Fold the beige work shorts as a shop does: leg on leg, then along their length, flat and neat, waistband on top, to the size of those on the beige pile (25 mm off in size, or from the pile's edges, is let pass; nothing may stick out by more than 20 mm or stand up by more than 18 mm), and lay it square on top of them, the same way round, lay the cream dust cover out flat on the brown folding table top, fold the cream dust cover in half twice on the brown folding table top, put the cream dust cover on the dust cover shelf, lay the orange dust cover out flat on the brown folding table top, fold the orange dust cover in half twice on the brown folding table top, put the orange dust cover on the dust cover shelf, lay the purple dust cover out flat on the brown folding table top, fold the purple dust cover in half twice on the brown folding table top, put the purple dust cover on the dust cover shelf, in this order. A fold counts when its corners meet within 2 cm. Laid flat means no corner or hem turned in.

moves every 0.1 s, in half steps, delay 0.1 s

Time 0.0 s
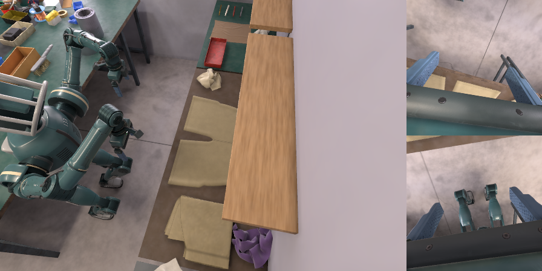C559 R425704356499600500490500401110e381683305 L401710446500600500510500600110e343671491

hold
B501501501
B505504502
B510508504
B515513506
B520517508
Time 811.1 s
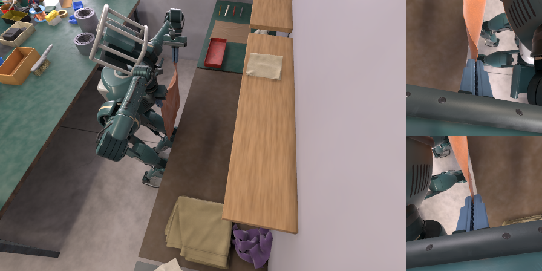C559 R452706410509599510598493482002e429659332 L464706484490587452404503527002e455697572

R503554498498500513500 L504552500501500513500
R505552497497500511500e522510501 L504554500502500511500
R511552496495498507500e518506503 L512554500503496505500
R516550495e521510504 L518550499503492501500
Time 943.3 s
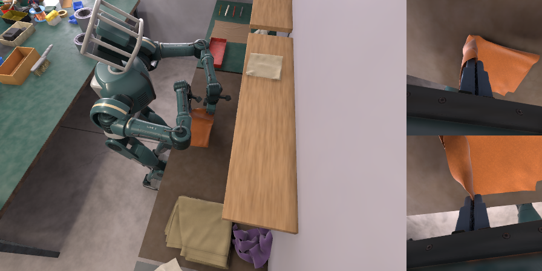C559 R483757445515599507485509402004e479701366 L512757441496599511486510402002e499700509

R501500506 L501500506 B500496501
R501500502
hold
hold
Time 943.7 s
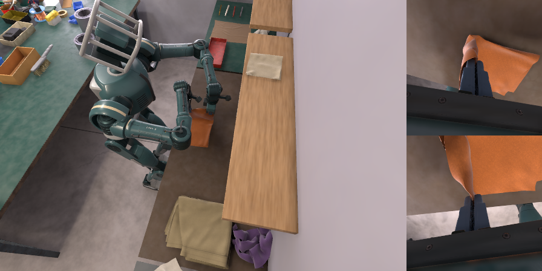C559 R483757445515599507485509402004e479701366 L512757441496599511486510401002e498700508

R497502495502500499500 L499502494502500499500
R495502487504500500500 L495504484504500500500
R494506478506502499500 L490506475506502499500
R491508473508502498500 L490508471508502498500
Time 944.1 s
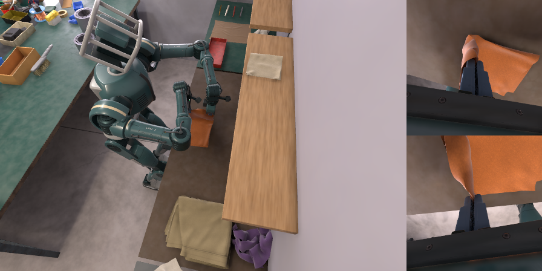C559 R482757443515598509485511402004e478702362 L512757439496599513486512402002e499700504

R488510472510502497500 L489510469508502498500
R488512472510502497500 L487512470508502498500
R489514474508502498500 L487514470510502497500
R489516474509502499500 L487516470510502497500
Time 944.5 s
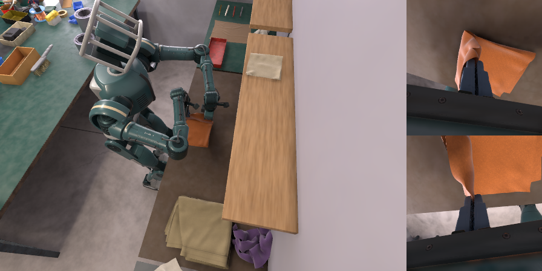C559 R480759437518597516484519403004e474705352 L509760432498598519485518403002e500701495

R489516474511502498500 L488516472508502498500
R489516474510502497500 L488518472508500498500
R489520476507500496500 L488520475508500498500
R490522478505500497500 L488522475508500498500
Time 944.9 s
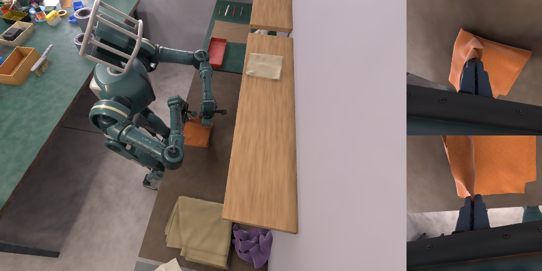C559 R478763431520596522483526405004e469709343 L507763426499597526484525405002e499702485

R489522481505500497500 L487522477506500499500
R489524481507500496500 L487524477506500499500
R489526481508502498500 L487524477506500499500
R491526480508502498500 L487526477506500499500
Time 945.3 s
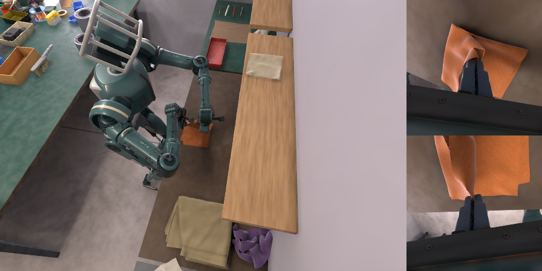C559 R476768427522594527483530406004e463713336 L504769421500595531485531406002e497705477

R492526482507500496500e472512472 L486528480508500498500
R491526484507500496500e473514477 L487528482508500498500
R492528486506500499500e474514478 L487526482506500499500
R493530488504500500500e477514481 L489528481
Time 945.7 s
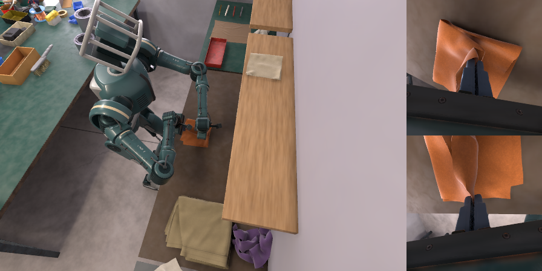C559 R474774423524592531484536408004e457716330 L501774416501593536485536408002e494709469

R495528487503500498500 L490526483503502501500
R497522490 L493522488
R497516495502500499500 L495518491502500499500
R498514497503500501500 L497514495502500499500
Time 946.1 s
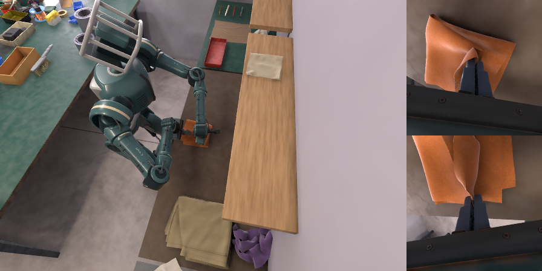C559 R473779421525591534484538409004e454719328 L499780413501592538484538409002e492712465

L499506498502500499500
R500502500
L498500501
hold
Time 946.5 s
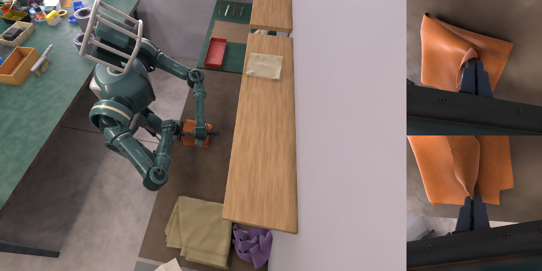C559 R473781420524591535484539409004e453720327 L499781413502592539485539409002e492712464

L500502500
R503500498 L502504499
R505500497499502498500 L501508497
R510500494 L501512497501500502500
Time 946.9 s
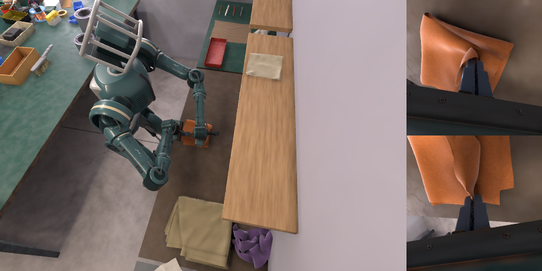C559 R473781420525591534484539409004e453720327 L499782413502592539485539409002e491713464

R512500493 L501514497
R510500494501500497500 L501510497
R507500496 L501508497
hold
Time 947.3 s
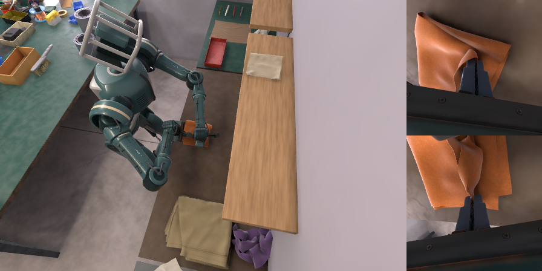C559 R475781419526590534484539409004e452719326 L499784412501592540484539409002e490714462

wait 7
L501500502
hold
hold
hold
L504502500
L506502499
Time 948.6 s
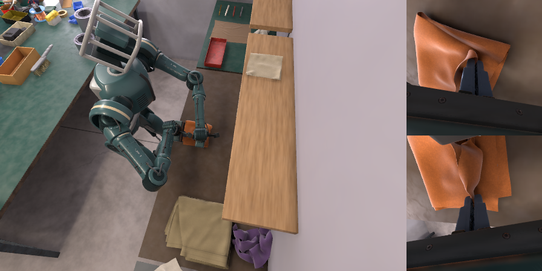C559 R475781419526590534484539409004e452719326 L499784412501592540484539409002e491714462

L508502498
L508502498
L508500498
L508500498
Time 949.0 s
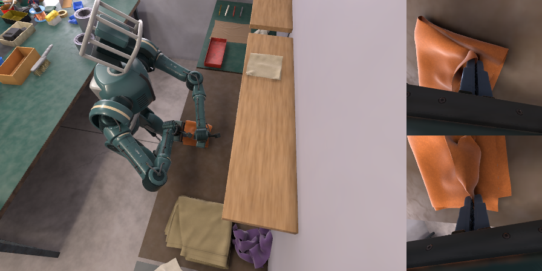C559 R475781419526590534484539409004e452719326 L501784412501592540484539409002e490714462

L508502498
L508502498
L508500498
L508500498
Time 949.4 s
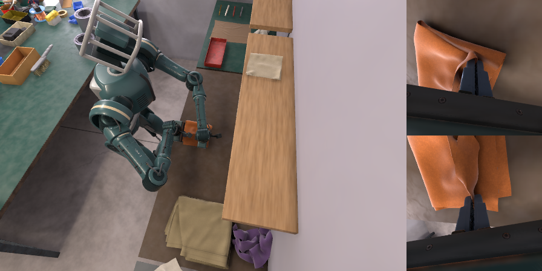C559 R475781419526590534484539409004e452719326 L503784411501592540484539409002e490714461

L508500498
L508502498
L508502498
L508502498
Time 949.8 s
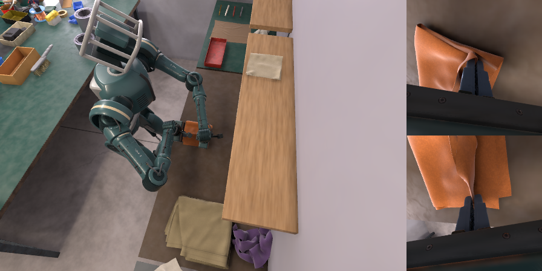C559 R475781419527590534484539409004e452719326 L504784411501592540484539409002e489714460

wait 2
L503502501
hold
R501502502
R504504502
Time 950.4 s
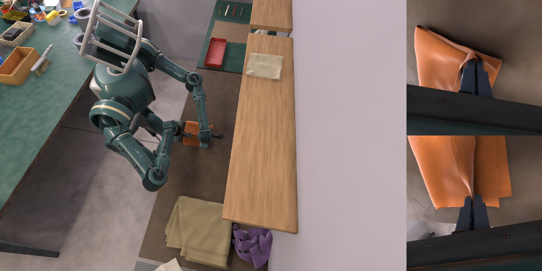C559 R476781419527590534484539409004e452719326 L505784411501592540484539409002e489714460

R506506503
R508506502
R506508503
R504510502498500501500
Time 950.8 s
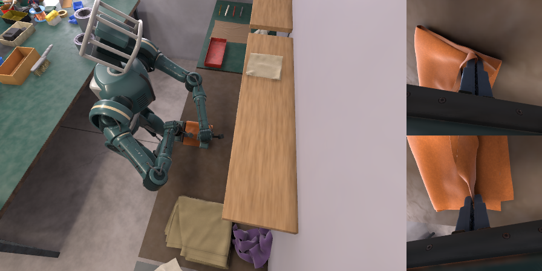C559 R477782420526590534484539409004e453720327 L505784411501592540484539409002e489714460

R501508502
R501504502
hold
hold
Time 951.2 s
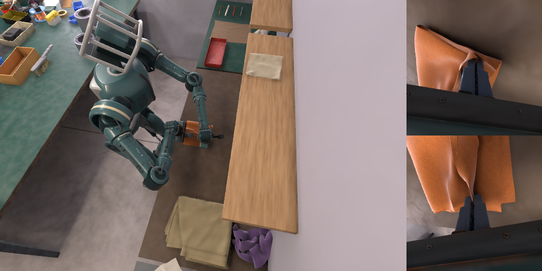C559 R477784420526591534484538409004e453720328 L505784411501592539484539409002e489714460

hold
hold
R500502500
hold
R500502500
R500502500
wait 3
R502502499
R501502495
R502502492
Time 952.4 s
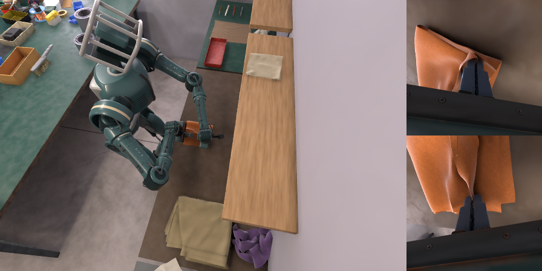C559 R477784419526590534484539409004e453720328 L505784411501592539484539409002e489714460

R503502489
R503502489
R504502491
R504502491
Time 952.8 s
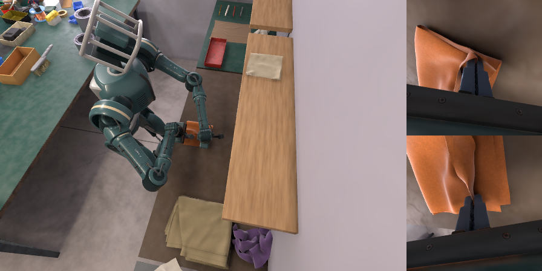C559 R478784418526590534484539409004e452720326 L505784411501592539484539409002e489714460

R503502489
R503502489
R503502489
R504502491
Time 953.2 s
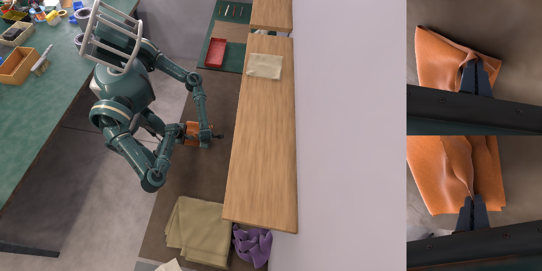C559 R478784416526590534484539409004e450719325 L505784411501592539484539409002e489714460

hold
hold
hold
R502496499494502501500 L501496497494498501500
R499490498487502501500 L500492496487498501500
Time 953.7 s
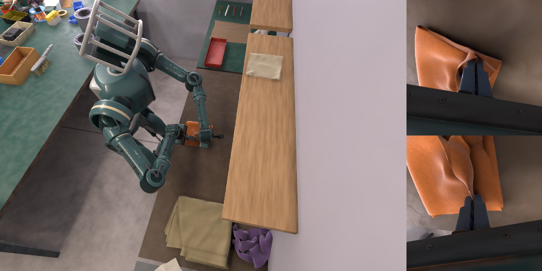C559 R478784415526591533484538409004e451719325 L505784410501592539484539409002e490714461

R498492501489500502500 L501492497488500500500
L500496500496500500500
hold
hold
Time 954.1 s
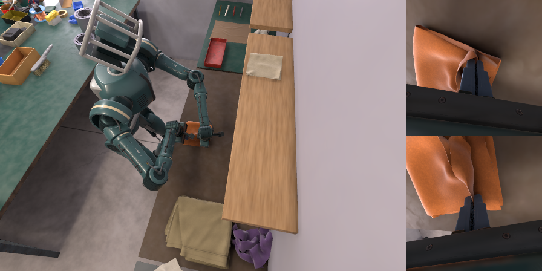C559 R478783415525593528483532407004e453718327 L505783410500594533485533407002e491713464

hold
hold
R500498496496500500540 L500498496494500501534
R498496492489500502540 L501496490489500502500
R496496489482498506540 L501494486483500503500
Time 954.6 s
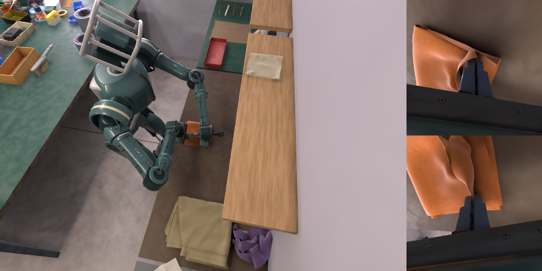C559 R478782414525593525483530406009e454717327 L505783409500595530485530406010e492713465

R496496486478498506533 L499494482478502506500
R498494485478500506500 L499494482478502506500
R496496486481500507500 L500494484481500504500
R498496489486500504500 L500496488486500504500
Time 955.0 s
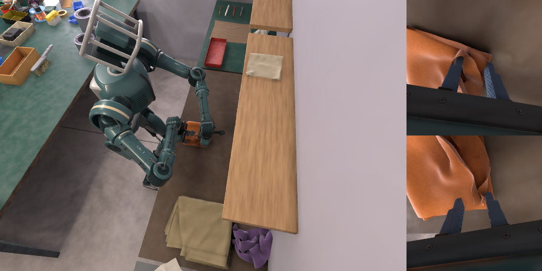C559 R478781411521597511483515403045e459715332 L505781406497599516483515403036e494714470

R499498494489500502500 L498498492489500502500
hold
R499500498
L500500500
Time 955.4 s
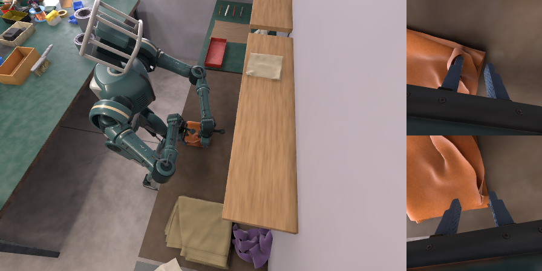C559 R477781410520598505483508402046e461714333 L505781404496599510483509402036e494714472

hold
R500498500 L502498499
R498496497499500503500 L501496495498500501500
R495490491498498504500 L500490488497500502500
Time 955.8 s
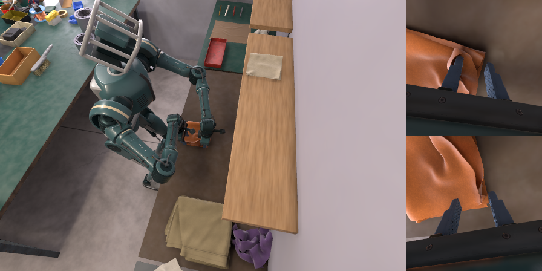C559 R477780410519598505483508402046e461714333 L505781404496599509483508402036e494714472

R496480493495498503500e508478502 L502480492494500501500
R496472498493500504500 L505472497492500502500
R500470504493500504500 L506470506492500502500
R501470509493500504500 L504470511494500501500
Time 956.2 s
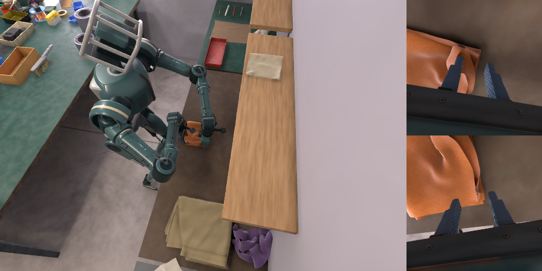C559 R476776409517599501483504402046e463710335 L506776403495600505483504401036e495712475

R501474509495500503500 L503474512
R501478509 L504478511497500499500
R501484506498500501500 L502482508
R501488506 L501488506498500501500
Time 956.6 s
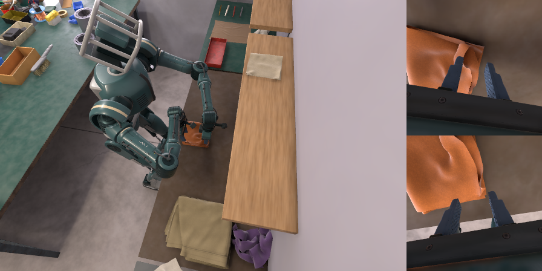C559 R476770411515599498483501401046e466707337 L507771405495600502483501401036e497710479

hold
L501500502
L500500500
R500500500
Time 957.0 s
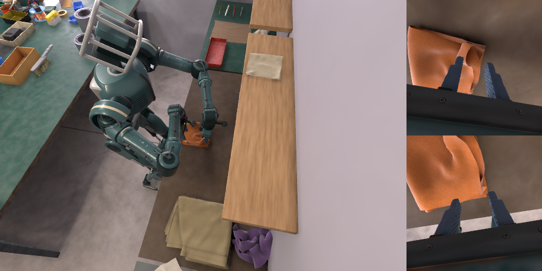C559 R477769411515599498483500401046e466707338 L507770406494600501483500401036e497710480

L500500500500500500464e501492502
L501502506498500501500
L503504517496500500500
L503508526494500501500
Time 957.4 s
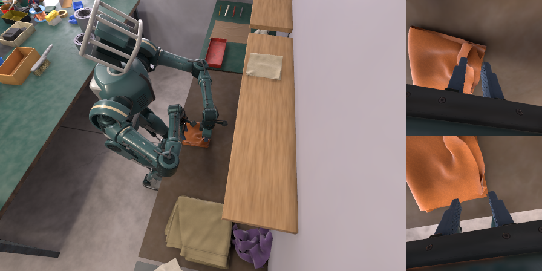C559 R477769411515599498483500401046e466707338 L507770408494600500483499401016e497710482

L505510532491500501500
L506510534489500502500
L506512534488500503500
L503518529486500504500
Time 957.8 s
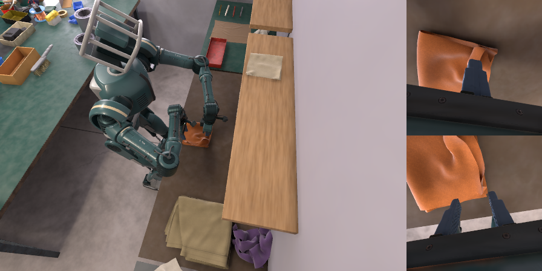C559 R477769411515599498483500401046e466707338 L508772415493599492483491402000e498712493

L501524522483500503500
L502526515486500504500
L501526509489500502500
L499522503492500502500
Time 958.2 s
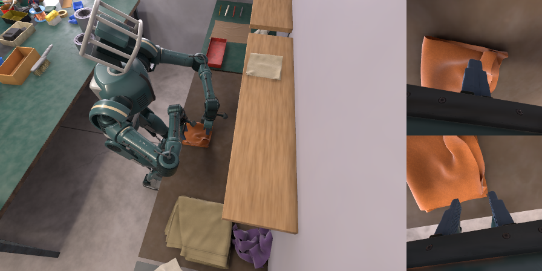C559 R477769411515599498483500401046e466707338 L508778418492598481483480403000e496717502

L498516501494500501500
L501508502
hold
hold
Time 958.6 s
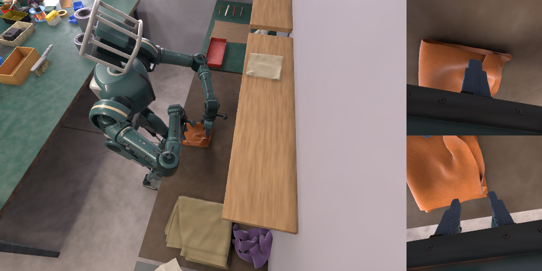C559 R477769411515599498483500401046e466707338 L508780419491597479483477404000e496719503

hold
L500504500
L499508498
L499514498
L502518499
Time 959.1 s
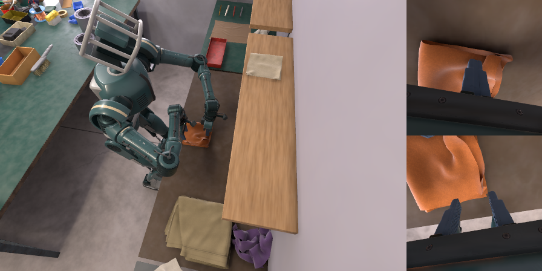C559 R477769411515599498483500401046e466707338 L508781418491597479483478404000e495719503

L502516499
L500510500
hold
hold
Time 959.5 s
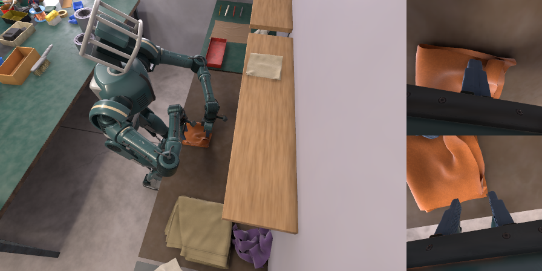C559 R477769411515599498483500401046e466707338 L508784418491597479483478404000e495721502

hold
L500500500
L500502500
hold
L500502500
L500502500
L500504500
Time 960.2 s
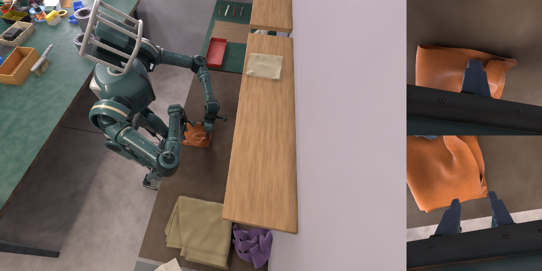C559 R477769411515599498483500401046e466707338 L508784418491597479484478404000e495721502

hold
hold
hold
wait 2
L500502500
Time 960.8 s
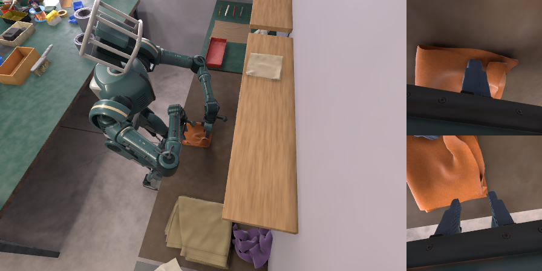C559 R477769411515599498483500401046e466707338 L508785418491597479483478404000e495721502

hold
L500504500
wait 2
L499502498501498502540
L498500492501498502540
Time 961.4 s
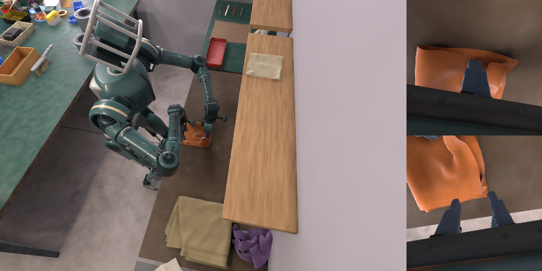C559 R477769411515599498483500401046e466707338 L508785418491597479484478404000e495721502

L497500488500500500540
L497500488502500499540
L498502489502500499540
L499502491500500500539
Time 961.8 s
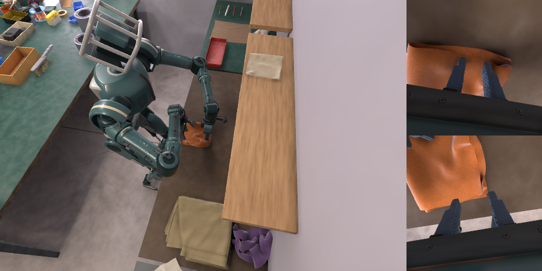C559 R476769411515599498483500401046e466707338 L508784415491597479484478404036e495721499

L498502492
L498502492
L499504494
L499504498
